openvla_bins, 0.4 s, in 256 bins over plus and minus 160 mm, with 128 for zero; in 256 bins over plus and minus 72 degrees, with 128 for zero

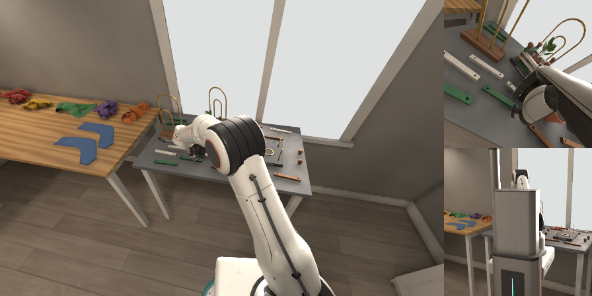R -148 41 998, 1 72 70, 19 -69 70, 24, tips 21 44 176, 30 89 178, 6 90 178, -18 90 173, -39 94 155. Base. Camera 791, 0 -71 -70

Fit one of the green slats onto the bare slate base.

127 130 129 128 128 128 45 128 128 128 128 128 128 128 128 128 128 128 128 128 128 128 128 128 128
